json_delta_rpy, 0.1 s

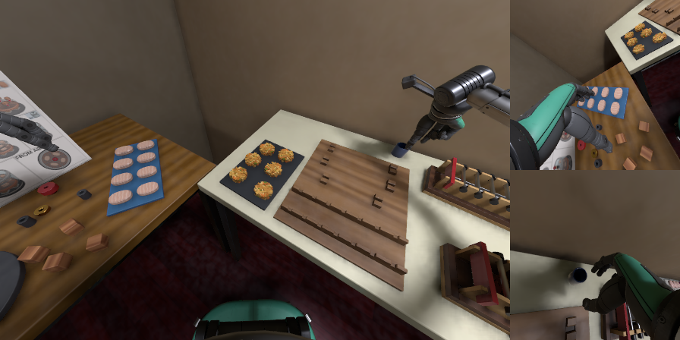R 557 -528 85, 0 0 -100, 47 -88 1, 56, tips 15 11 125, 24 82 125, 7 82 125, -10 40 66, -21 39 59. L 346 394 220, 0 0 -100, -90 43 0, 96, tips 15 12 123, 21 -106 124, 4 -106 125, -13 -107 122, -28 -104 102. Base. Camera 144 -3 423, 67 -2 -74, -3 -100 0

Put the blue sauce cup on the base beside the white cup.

{"right": {"position": {"x": 4.7, "y": -1.8, "z": -0.7}, "rotation": {"roll": 0.1, "pitch": 0.1, "yaw": -4.3}}}
